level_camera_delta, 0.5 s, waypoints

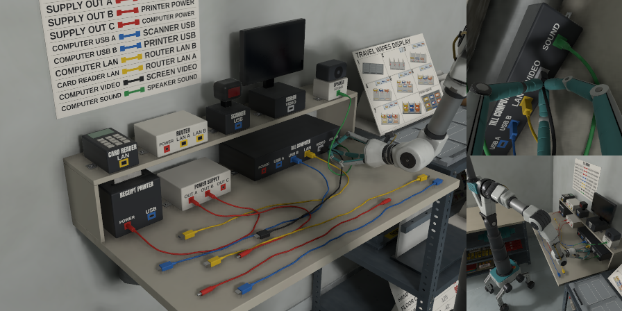R 305 737 1610, -65 27 71, 15 96 -23, 2, tips 0 -9 199, 6 3 200, -6 3 200. Base. Camera 1621, 0 42 91, 100 1 0

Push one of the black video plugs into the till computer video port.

R498506503508503501498t500501501i499500500m501500500 B500500500
